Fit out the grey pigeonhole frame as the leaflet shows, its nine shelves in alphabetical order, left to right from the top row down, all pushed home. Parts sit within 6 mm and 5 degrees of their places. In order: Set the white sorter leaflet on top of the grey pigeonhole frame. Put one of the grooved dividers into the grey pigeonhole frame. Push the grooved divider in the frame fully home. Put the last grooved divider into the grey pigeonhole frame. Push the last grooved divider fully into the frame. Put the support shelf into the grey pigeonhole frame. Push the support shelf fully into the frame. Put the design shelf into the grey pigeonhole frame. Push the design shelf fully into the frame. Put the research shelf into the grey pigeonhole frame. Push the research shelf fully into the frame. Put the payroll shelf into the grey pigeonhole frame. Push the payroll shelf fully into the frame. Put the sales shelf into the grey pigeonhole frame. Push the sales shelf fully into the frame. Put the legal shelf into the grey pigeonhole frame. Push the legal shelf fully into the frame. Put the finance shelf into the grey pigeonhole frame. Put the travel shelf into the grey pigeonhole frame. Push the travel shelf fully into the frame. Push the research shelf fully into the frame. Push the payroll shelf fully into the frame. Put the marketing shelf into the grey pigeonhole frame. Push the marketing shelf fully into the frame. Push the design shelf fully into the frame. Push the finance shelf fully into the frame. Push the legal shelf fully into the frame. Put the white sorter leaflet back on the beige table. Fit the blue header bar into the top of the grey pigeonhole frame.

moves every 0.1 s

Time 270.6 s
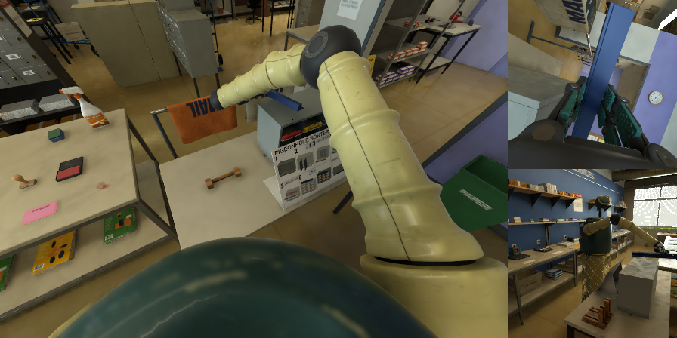C551 R510606461570515570511401510029e543538350 E508551

R512492492490489509500e544471494
R513493492490489508500e546475493
R514494492490489508500
R515495491489489507500
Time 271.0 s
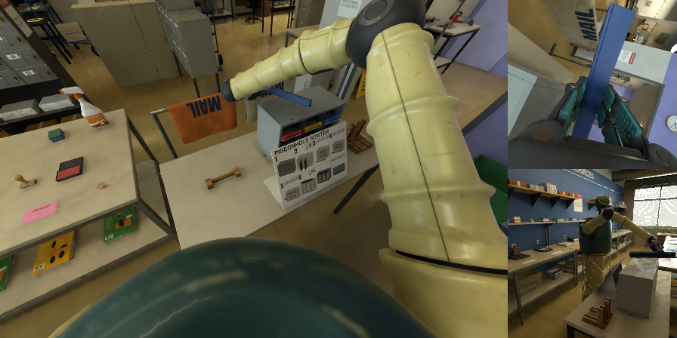C551 R514603458557531576520405524029e562526347 E508551

R516495490489489506500
R516495489489489506500
R517495489488489506500e548488486
R518495488488489505500e548491485
